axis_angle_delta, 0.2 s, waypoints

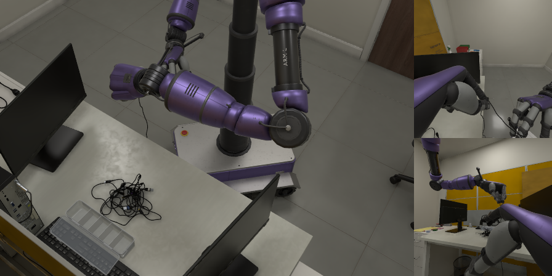R 304 133 877, -20 82 -53, 58 54 61, 168, tips 26 -18 216, 42 184 218, 11 183 219, -17 70 115, -37 68 105. L 495 247 1065, -23 -51 -83, -90 43 -1, 0, tips 26 -71 219, 29 -92 220, 11 -79 109, -18 -75 98, -39 -73 89. Camera 471 1529 2286, -12 -62 -78, -98 17 2

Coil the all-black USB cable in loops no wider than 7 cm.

right position: -0.1 0.2 0.1; rotation: 0.99 0.14 0.02 0.4; thumb: 0.0 0.0 0.0; index: 0.0 0.0 0.0; middle: 0.0 0.0 0.0; ring: 0.0 -0.1 0.0; little: 0.0 0.0 -0.1
left position: 0.0 0.0 0.1; rotation: -0.45 -0.81 0.38 0.1; thumb: 0.3 -3.1 -1.1; index: 0.5 2.9 -1.2; middle: 0.0 0.0 0.0; ring: 0.0 0.0 -0.1; little: 0.1 0.0 0.0
